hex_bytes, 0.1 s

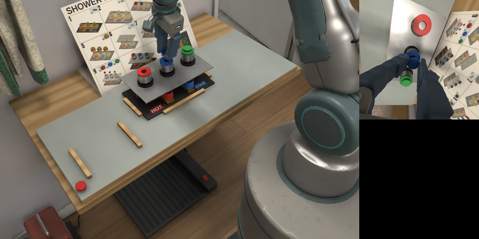R -72 600 854, -10 99 14, -60 -17 78, 25. Camera 773, -3 73 68, 100 4 0

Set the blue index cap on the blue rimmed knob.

800800822800800800D19
